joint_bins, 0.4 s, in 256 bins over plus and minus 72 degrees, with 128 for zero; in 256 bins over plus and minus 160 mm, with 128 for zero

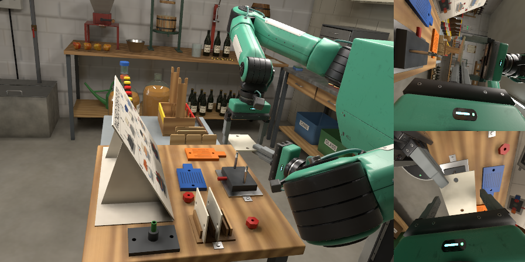R joints 109 46 -113 135 -88 74 -9, 404 -171 152, 2 1 -100, 100 7 2, 100. L joints 82 14 -129 131 135 68 24, 372 -127 144, 48 -88 -1, -1 -1 100, 3. Torso joints 662. Camera 708 642 529, -18 -90 -39, -98 15 10

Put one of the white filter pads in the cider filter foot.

128 128 128 128 128 128 128 174 128 128 128 128 128 128 128 1 128
